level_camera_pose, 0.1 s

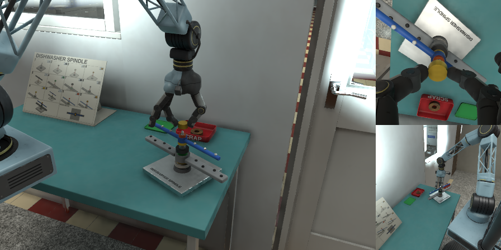R -12 462 949, 0 100 0, -98 0 19, 27, tips 0 -27 175, 30 95 176, 0 23 177, -30 96 176. Camera 669, 0 45 89, 100 -1 0
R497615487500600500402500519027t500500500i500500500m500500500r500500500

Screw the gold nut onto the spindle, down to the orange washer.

R497616487500600500402500519013t500511497m500483494
